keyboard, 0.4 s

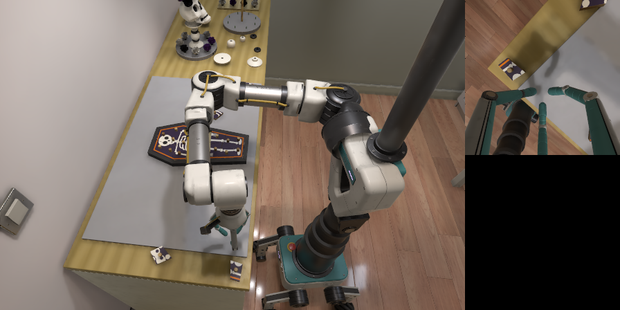R -8 852 328, 0 100 1, -16 -1 99, 26, tips 0 -20 199, 17 9 200, -17 10 200. Base. Camera 920, 0 80 60, 100 1 0

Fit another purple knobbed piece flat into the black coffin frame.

> d9 f16 s61 q13
